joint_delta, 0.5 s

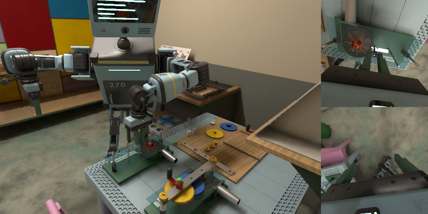R joints 143 81 -100 125 -81 97 -82, 393 -389 932, 1 0 -100, -81 -58 -1, 110. L joints 127 23 -102 93 94 -79 -73, 528 80 829, 0 0 -100, 61 -79 0, 18. Torso joints 338. Base. Camera 1263 96 1308, -91 9 -40, 9 100 2

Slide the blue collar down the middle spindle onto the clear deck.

R501500501500501501500500 L500497483498500517500493 B500500500
